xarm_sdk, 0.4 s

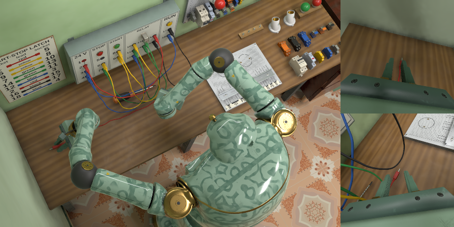R 480 -94 858, 33 -59 -74, -87 -49 1, 37. L 564 439 858, 11 67 -74, 99 -16 1, 21. Base. Camera 17 493 2606, 21 -27 -94, -60 -79 10
right.set_servo_cartesian([479.8, -93.9, 858.0, 179.6, -42.2, -60.3])
right.set_gripper_position(286)
left.set_servo_cartesian([564.2, 439.1, 857.7, 179.6, -42.4, 81.1])
left.set_gripper_position(160)
base.move(0.0, 0.0, 0.0)

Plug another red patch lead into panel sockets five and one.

right.set_servo_cartesian([497.9, -100.1, 824.5, 179.6, -42.2, -59.3])
left.set_servo_cartesian([583.5, 439.0, 824.7, 179.6, -42.4, 80.6])
base.move(0.2, 0.0, 0.0)
